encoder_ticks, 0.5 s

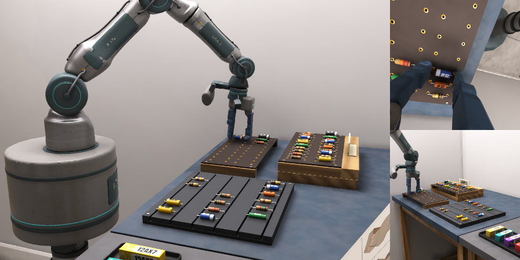R joints -14 39 95 5 52 -56, 572 157 34, -11 5 -99, -91 40 12, 50. Torso joints 161. Camera 392 -1283 394, 3 97 -23, 100 -3 -1
1886,2487,3123,2110,2645,1414,50,161

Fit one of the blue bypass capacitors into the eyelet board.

1886,2496,3126,2111,2633,1412,44,161
